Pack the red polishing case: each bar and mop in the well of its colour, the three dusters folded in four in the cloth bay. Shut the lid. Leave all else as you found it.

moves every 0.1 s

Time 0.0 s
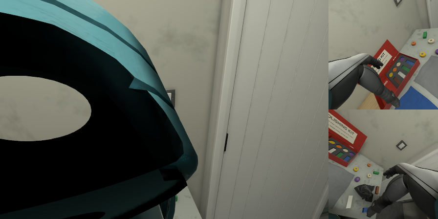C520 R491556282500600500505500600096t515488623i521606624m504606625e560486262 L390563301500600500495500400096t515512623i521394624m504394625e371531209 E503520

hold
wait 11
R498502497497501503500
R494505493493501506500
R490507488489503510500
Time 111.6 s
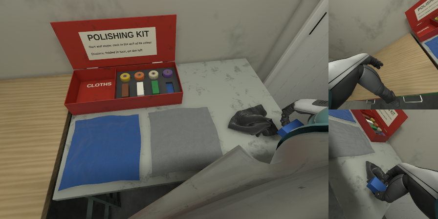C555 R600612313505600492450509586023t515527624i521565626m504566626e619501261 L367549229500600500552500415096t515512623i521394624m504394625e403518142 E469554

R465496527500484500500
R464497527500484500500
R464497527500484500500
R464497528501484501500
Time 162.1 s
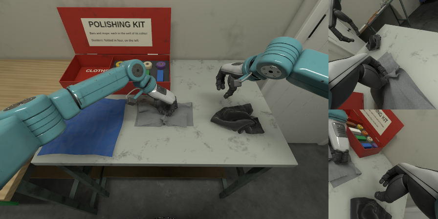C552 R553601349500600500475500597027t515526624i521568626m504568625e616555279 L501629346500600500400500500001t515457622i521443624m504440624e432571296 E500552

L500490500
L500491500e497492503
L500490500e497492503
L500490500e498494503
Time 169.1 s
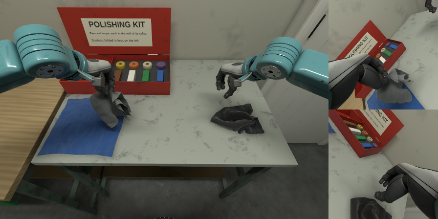C552 R553601349500600500475500597027t515526624i521568626m504568625e616555279 L457589335500600500484500401000t514457622i521443625m504441624e387552279 E500552

L483500495500483500500
L483500495500484500500
L484500495500484500500
L485500496500485501500
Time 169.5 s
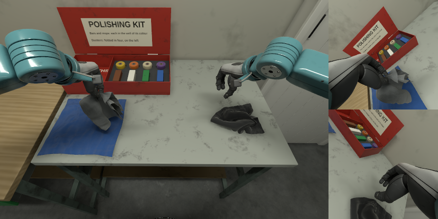C552 R553601349500600500475500597027t515526624i521568626m504568625e616555279 L450589333501600501508501400000t514457622i521443625m504441624e385551278 E500552

L489500497500488501500
L493500498500492500500
L496500499
hold
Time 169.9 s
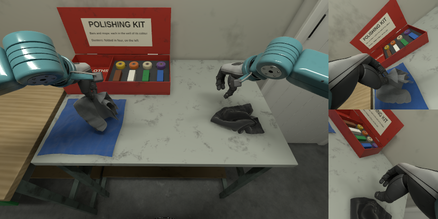C552 R553601349500600500475500597027t515526624i521568626m504568625e616555279 L446589332500600501520501402000t514457622i521443625m504441624e385551277 E500552

hold
hold
hold
hold
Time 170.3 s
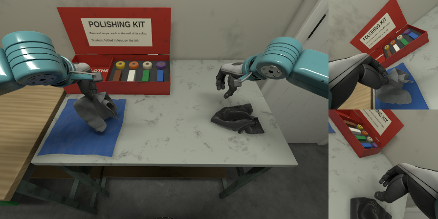C552 R553601349500600500475500597027t515526624i521568626m504568625e616555279 L446589332500600501520501402000t514457622i521443625m504441624e385551277 E500552

B501503498
B504512492
B509525484
B514537475
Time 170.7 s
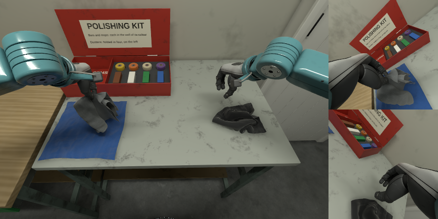C552 R552601349500600500475500597027t515526624i521568626m504568625e617555279 L446589332500600501520501402000t514457622i521443625m504441624e385551276 E500552

R498500501 B518547469
B521554464
B522556462
B521554463
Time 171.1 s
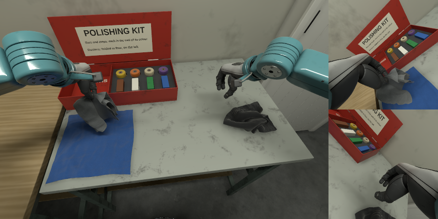C552 R553601349500600500475500597027t515526624i521568626m504568625e618555279 L446589332500600501520501402000t514457622i521443625m504441624e387551274 E500552

B519549467
B516541473
B511530480
B506516488
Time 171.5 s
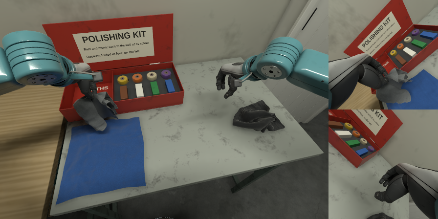C552 R553601349500600500475500597027t515526624i521568626m504568625e617555278 L447589332501600500520500402000t514457622i521443625m504441624e386551276 E500552

hold
hold
hold
hold
